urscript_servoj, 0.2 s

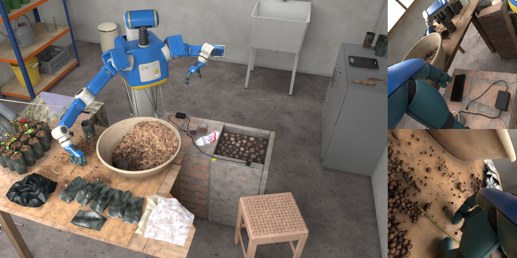R joints 36 63 -8 33 90 -67 -83, 587 -658 698, 13 -18 -98, 82 58 1, 15, tips 17 24 107, 18 66 107, 6 43 71. L joints 36 78 -7 126 116 -83 -24, 400 204 936, 0 0 -100, -17 98 0, 96, tips 15 12 123, 21 -106 124, 4 -106 125. Torso joints 428. Base. Camera 2153 -732 2137, -68 36 -63, 47 88 0
servoj([0.6266, 1.0950, -0.1320, 0.5715, 1.5699, -1.1728, -1.4503]) # right
rq_move(215) # right
set_thumb([0.017, 0.024, 0.107]) # right
set_index([0.018, 0.066, 0.107]) # right
set_middle([0.006, 0.043, 0.071]) # right
servoj([0.6331, 1.3537, -0.1297, 2.1933, 2.0285, -1.4399, -0.4154]) # left
rq_move(0) # left
set_thumb([0.015, 0.012, 0.123]) # left
set_index([0.021, -0.106, 0.124]) # left
set_middle([0.004, -0.106, 0.125]) # left
set_torso([0.428])
set_base([0.000, 0.000, 0.0000])

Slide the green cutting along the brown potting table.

servoj([0.6263, 1.0948, -0.1317, 0.5711, 1.5700, -1.1723, -1.4512]) # right
set_index([0.018, 0.064, 0.107]) # right
set_middle([0.006, 0.044, 0.073]) # right
set_base([0.000, 0.000, 0.0001])
